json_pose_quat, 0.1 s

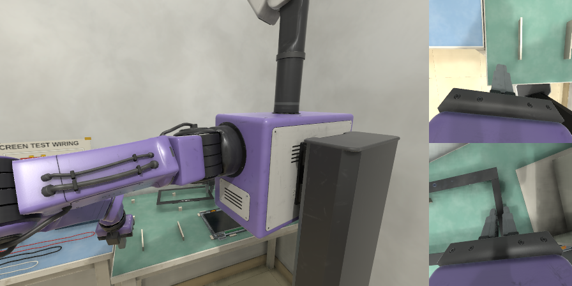R 606 -107 50, 35 -13 -93, -34 -94 0, 15. L 369 375 75, 39 -16 -91, -36 -93 0, 0. Base. Camera -275 425 538, 82 -53 -21, -54 -84 1
{"right": {"position": [0.606, -0.107, 0.050], "rotation": [0.032, 0.967, -0.171, 0.188], "gripper": 0.015}, "left": {"position": [0.369, 0.375, 0.075], "rotation": [0.041, 0.960, -0.180, 0.212], "gripper": 0.000}, "base": [0.000, 0.000, 0.000]}

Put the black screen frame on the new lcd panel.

{"right": {"position": [0.566, -0.097, 0.055], "rotation": [0.030, 0.967, -0.163, 0.192], "gripper": 0.009}, "left": {"position": [0.381, 0.315, 0.078], "rotation": [0.039, 0.962, -0.168, 0.212]}}
